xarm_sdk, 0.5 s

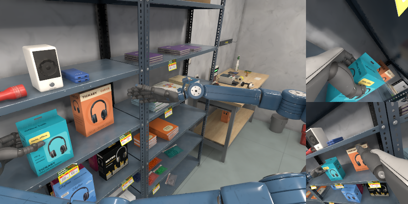R 642 561 1359, -45 74 -49, 79 59 16, 42, tips 79 147 105, 38 204 137, 6 217 145, -25 205 138, -57 175 121. L 508 1016 1302, 74 -66 -11, -67 -74 -1, 69, tips 22 -17 177, 30 -108 178, 6 -108 178, -18 -108 173, -40 -107 155. Camera -164 589 1776, 90 -9 -42, -9 -100 1
right.set_servo_cartesian([641.8, 561.1, 1359.2, 161.7, -58.6, 142.6])
right.set_gripper_position(261)
right.move_thumb(79.1, 147.4, 105.5)
right.move_index(37.9, 203.7, 137.4)
right.move_middle(6.2, 217.3, 144.9)
right.move_ring(-25.5, 205.2, 138.3)
right.move_little(-56.9, 174.5, 121.0)
left.set_servo_cartesian([508.2, 1015.5, 1302.1, -176.4, -83.6, -45.5])
left.set_gripper_position(432)
left.move_thumb(21.6, -17.3, 176.6)
left.move_index(29.6, -107.8, 177.7)
left.move_middle(5.9, -108.0, 177.8)
left.move_ring(-17.5, -107.9, 172.6)
left.move_little(-39.8, -107.3, 155.0)

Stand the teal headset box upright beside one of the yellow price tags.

right.set_servo_cartesian([641.6, 561.1, 1359.2, 161.7, -58.6, 142.6])
right.set_gripper_position(259)
right.move_thumb(78.7, 147.2, 105.4)
right.move_index(38.0, 203.9, 137.5)
right.move_middle(6.6, 217.1, 145.2)
right.move_ring(-25.4, 204.9, 139.0)
right.move_little(-57.0, 174.5, 121.0)
left.set_servo_cartesian([508.4, 1015.7, 1302.0, -176.4, -83.5, -45.4])
left.set_gripper_position(524)
left.move_thumb(21.7, -9.9, 176.7)
left.move_index(29.6, -118.7, 178.0)
left.move_middle(5.9, -117.6, 177.9)
left.move_ring(-17.6, -118.1, 172.6)
left.move_little(-39.6, -117.2, 155.0)
